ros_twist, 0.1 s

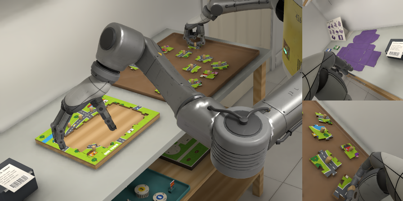R 282 -777 818, 0 0 -100, 91 -41 0, 0, tips 18 38 122, 19 63 124, 7 47 79, -11 44 70. L 694 222 1111, -1 0 -100, -97 -26 1, 104, tips 9 10 133, 25 -112 135, 6 -113 135, -11 -113 131. Base. Camera 570 1200 1764, -3 -85 -52, -99 9 -10

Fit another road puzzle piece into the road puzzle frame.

right_twist: {linear: {x: 0.002, y: -0.003, z: 0.035}, angular: {x: 0.00, y: 0.00, z: 0.00}}
right_gripper: {position: 0.000}
right_thumb: {thumb_x: 0.000, thumb_y: 0.009, thumb_z: 0.002}
right_index: {index_x: -0.002, index_y: -0.009, index_z: 0.004}
right_middle: {middle_x: 0.000, middle_y: 0.000, middle_z: 0.000}
right_ring: {ring_x: 0.000, ring_y: 0.000, ring_z: -0.016}
left_twist: {linear: {x: 0.000, y: 0.000, z: 0.000}, angular: {x: 0.00, y: 0.00, z: 0.00}}
left_gripper: {position: 0.104}
left_thumb: {thumb_x: 0.000, thumb_y: 0.000, thumb_z: 0.000}
left_index: {index_x: 0.000, index_y: 0.000, index_z: 0.000}
left_middle: {middle_x: 0.000, middle_y: 0.000, middle_z: 0.000}
left_ring: {ring_x: 0.000, ring_y: 0.000, ring_z: 0.000}
cmd_vel: {linear: {x: 0.000, y: 0.000}, angular: {z: 0.00}}
